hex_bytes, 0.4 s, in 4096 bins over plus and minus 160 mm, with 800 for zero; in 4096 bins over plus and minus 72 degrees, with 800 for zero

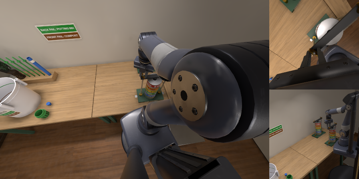R 55 452 357, 0 100 1, 93 0 -36, 23. Base. Head -23 61. Camera 1555, 0 87 49, 100 0 0

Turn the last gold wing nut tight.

7F78048018077FE9F4CA8800800800800800
